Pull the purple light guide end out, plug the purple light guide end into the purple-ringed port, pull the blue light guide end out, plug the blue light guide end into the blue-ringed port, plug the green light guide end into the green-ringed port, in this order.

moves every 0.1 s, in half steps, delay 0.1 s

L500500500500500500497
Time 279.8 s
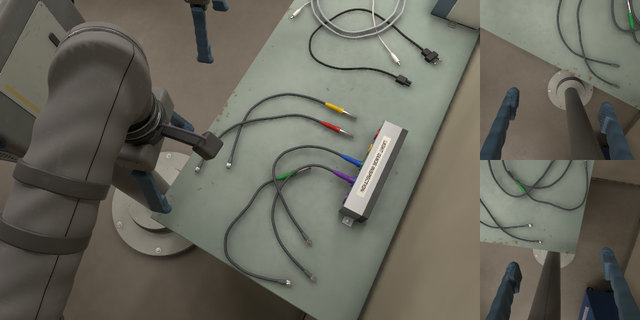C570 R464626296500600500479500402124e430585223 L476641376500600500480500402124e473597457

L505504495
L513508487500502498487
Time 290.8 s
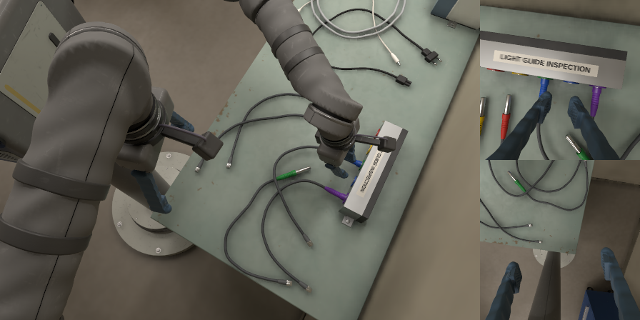C570 R464626296500600500479500402124e430585223 L551690318529596495450510414027e488616391

L527532526
L519538512
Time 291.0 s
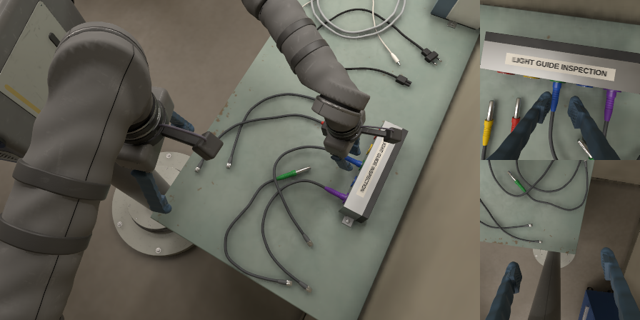C570 R464626296500600500479500402124e430585223 L554692322528596495450510414027e488617394

L513536503
L510528500e497508486
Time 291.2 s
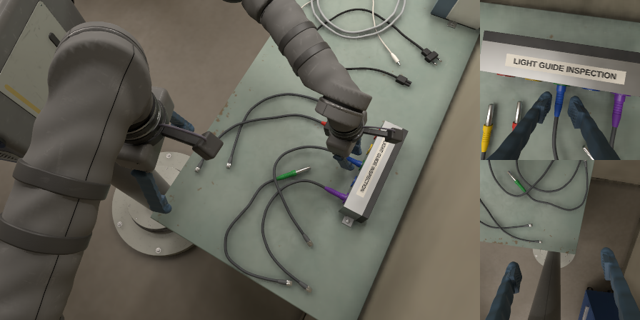C570 R464626296500600500479500402124e430585223 L556695323528596495450510414027e488619393

hold
L502506500
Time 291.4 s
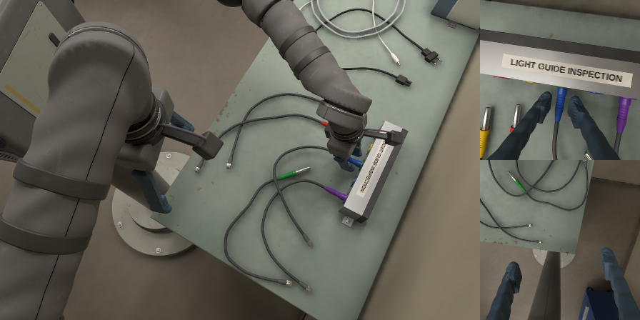C570 R464626296500600500479500402124e430585223 L557698323528596495450510414027e488620392

hold
L500502500500500500473
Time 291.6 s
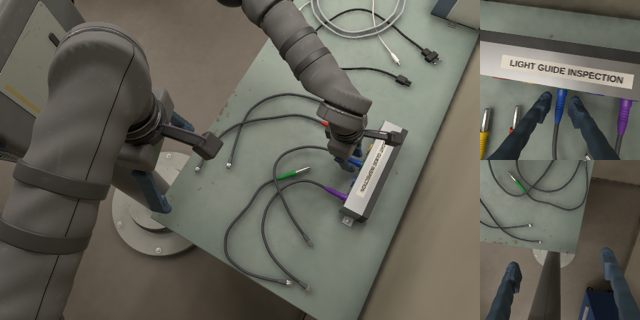C570 R464626296500600500479500402124e430585223 L557698323528596495450510414027e488620391

hold
hold
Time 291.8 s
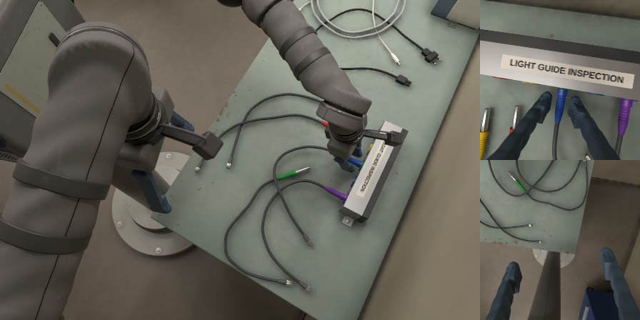C570 R464626296500600500479500402124e430585223 L557698323528596495450510414026e488620392

hold
hold
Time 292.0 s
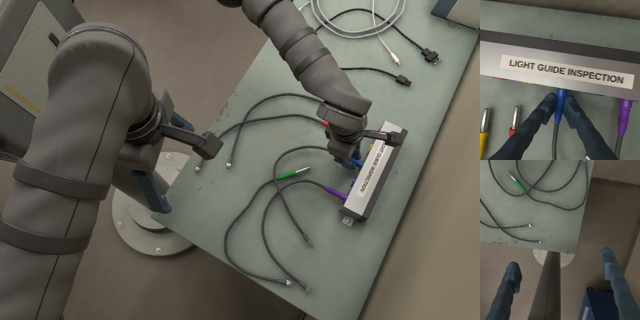C570 R464626296500600500479500402124e430585223 L557698323528596495450510414011e488620391

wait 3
L491500504
L482500511
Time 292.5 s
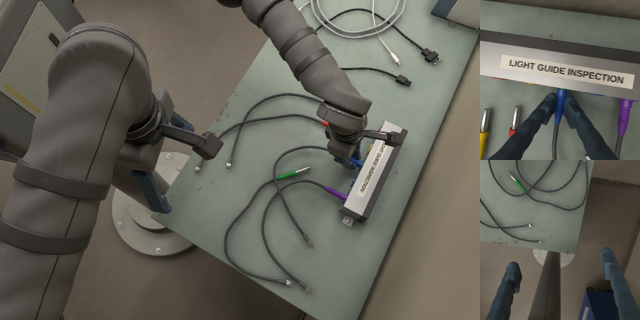C570 R464626296500600500479500402124e430585223 L557698323528596495450510414011e488620391

L467500518
L457500525
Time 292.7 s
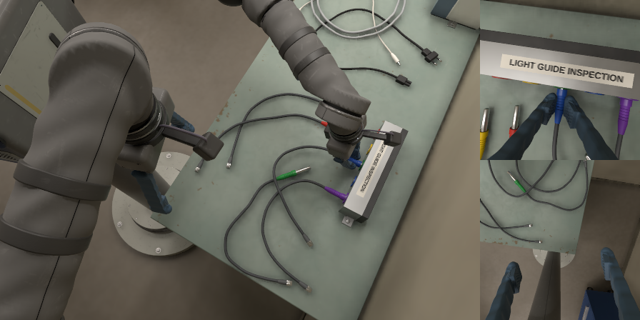C570 R464626295500600500479500402124e430585223 L556698323529596495450510414011e488620393

L451500528
L449500527
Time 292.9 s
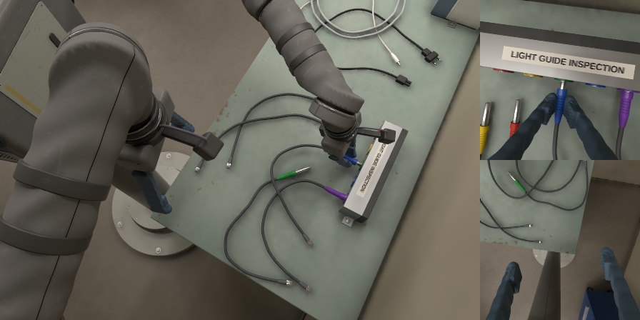C570 R464626295500600500479500402124e430585223 L553698325529595495450510414011e489619397

L452500507
L455500486
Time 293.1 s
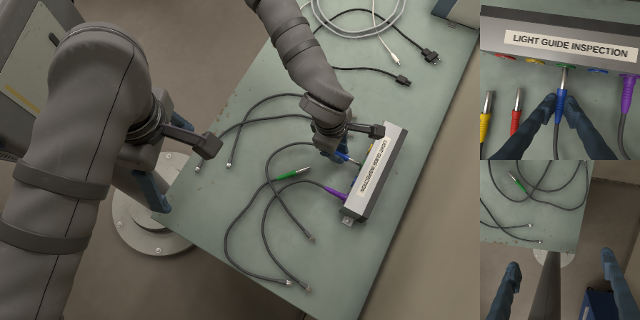C570 R464626296500600500479500402124e430585223 L548698328529596495450510414011e489618402

L458500463
L463500449
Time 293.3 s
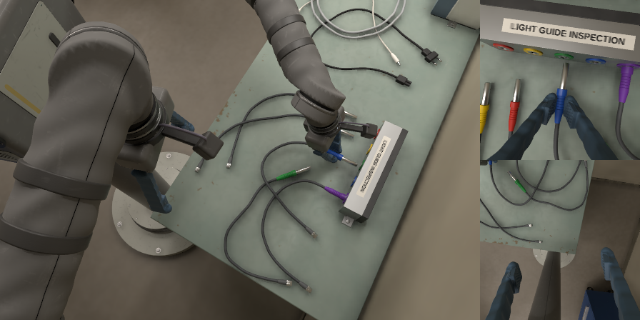C570 R464626296500600500479500402124e430585223 L545698327528596495451510414011e489617403

L479500454
L492500467
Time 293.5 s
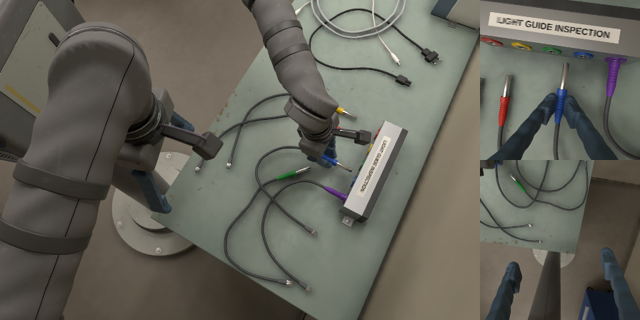C570 R464626296500600500479500402124e430585223 L541698323528596495450510414011e489617401

L502500483
hold
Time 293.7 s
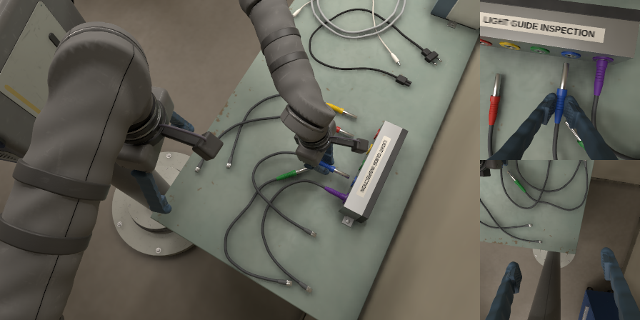C570 R464626296500600500479500402124e430585223 L540698320528596495450510414011e489617397

hold
hold
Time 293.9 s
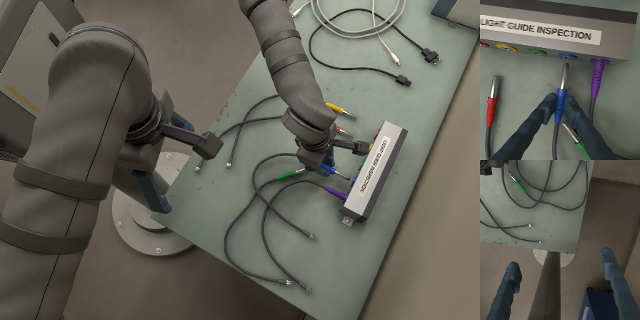C570 R464626296500600500479500402124e430585223 L540698319528596495450510414011e489617396

hold
hold
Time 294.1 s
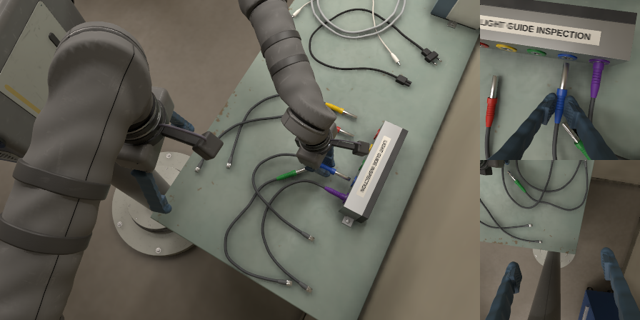C570 R464626296500600500479500402124e430585223 L540698319528596495450510414011e489617396

hold
L505500497
